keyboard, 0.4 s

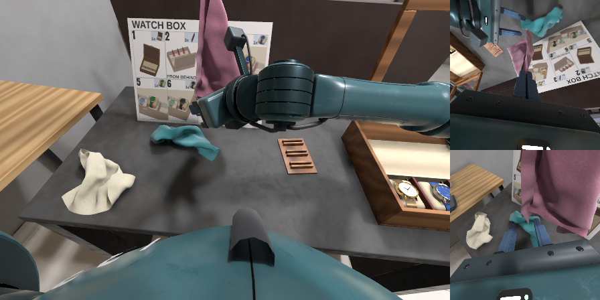R -44 238 334, -55 53 65, 76 -1 65, 36. L -36 41 387, 14 97 20, -70 -4 71, 2. Base. Head 6 49. Camera 429, 0 75 66, 100 0 0

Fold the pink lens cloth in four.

R> a12 f11 w15 L> x2
